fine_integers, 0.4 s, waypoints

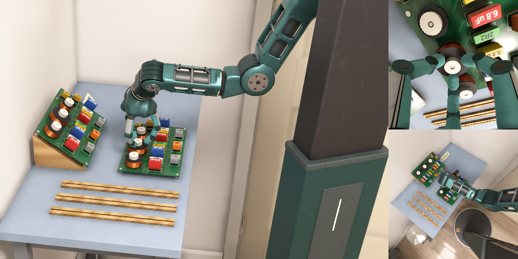R 257 393 53, 0 0 -100, -97 -23 0, 30, tips 0 -23 152, 20 12 152, -20 11 152. Base. Camera -1089 795 949, 79 -33 -52, -35 -93 7
25729,39287,5270,24576,-19501,-28,2953,0,-2304,15249,2013,1162,15241,-1985,1146,15193,0,0,0

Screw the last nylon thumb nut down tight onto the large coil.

25789,39339,5052,27646,-14963,72,1842,0,-1693,15251,1614,963,15241,-1552,927,15217,-1,-2,0
